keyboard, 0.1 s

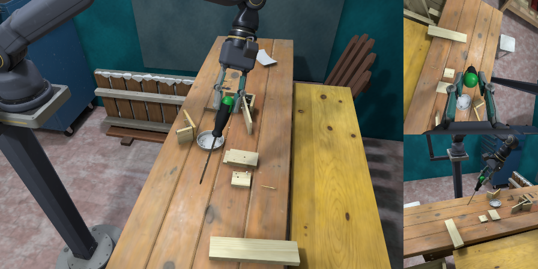R 37 398 549, -25 84 -47, -95 -31 -5, 30. Camera 668, -3 66 75, 100 5 0

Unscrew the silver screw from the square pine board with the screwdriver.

> d6 r2 s1 i1 e3 l3 x30
